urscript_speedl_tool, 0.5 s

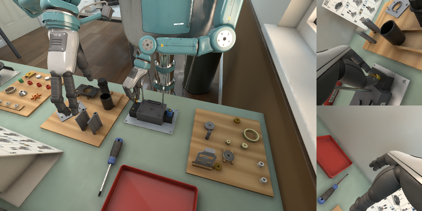R -185 262 280, 0 100 0, -5 0 -100, 96, tips 15 -12 123, 21 106 124, 4 106 125. L -97 485 484, 12 99 -10, 66 0 75, 0, tips 15 -37 125, 16 -58 126, 7 -44 66. Base. Camera 567, 0 74 67, 100 -1 0

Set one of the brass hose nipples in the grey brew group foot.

speedl(in_tool([0.000, 0.000, 0.000, 0.00, 0.00, 0.00]), a=5) # right
rq_move(0) # right
set_thumb([0.000, 0.000, 0.000]) # right
set_index([0.000, 0.000, 0.000]) # right
set_middle([0.000, 0.000, 0.000]) # right
speedl(in_tool([0.003, 0.000, 0.018, 0.00, 0.00, 0.00]), a=5) # left
rq_move(255) # left
set_thumb([0.000, 0.000, 0.000]) # left
set_index([0.000, 0.000, 0.000]) # left
set_middle([0.000, 0.000, 0.000]) # left
set_base([0.000, 0.000, 0.000])
